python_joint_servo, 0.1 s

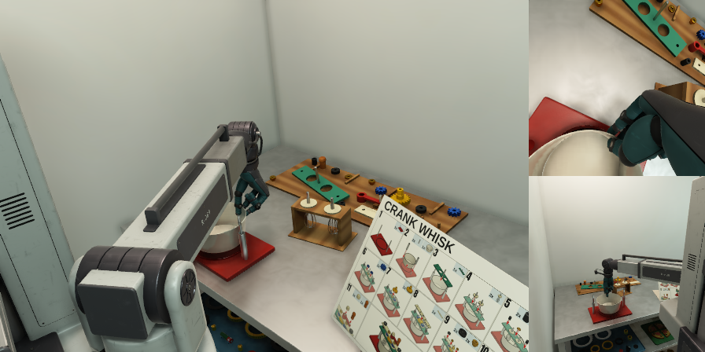R joints -44 88 130 0 -87 45, 458 446 945, -59 1 -81, 81 0 -59, 0, tips 13 41 122, 22 52 120, 3 53 121, -8 28 65, -16 31 57. Torso joints 696. Base. Camera -70 -682 1701, 42 78 -47, 84 -53 -11
arm.servo_j([-0.773, 1.532, 0.130, -0.001, -1.513, 0.782])
arm.gripper.move(0.000)
arm.move_thumb(0.013, 0.041, 0.122)
arm.move_index(0.022, 0.052, 0.120)
arm.move_middle(0.003, 0.053, 0.121)
arm.move_ring(-0.008, 0.028, 0.065)
arm.move_little(-0.016, 0.031, 0.057)
torso.move(0.696)
base.move(0.000, 0.000, 0.000)

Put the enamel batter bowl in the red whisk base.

arm.servo_j([-0.772, 1.531, 0.129, 0.005, -1.506, 0.780])
arm.move_thumb(0.019, 0.072, 0.104)
arm.move_index(0.021, 0.040, 0.116)
arm.move_middle(0.005, 0.040, 0.115)
arm.move_ring(-0.008, 0.028, 0.064)
arm.move_little(-0.016, 0.030, 0.058)
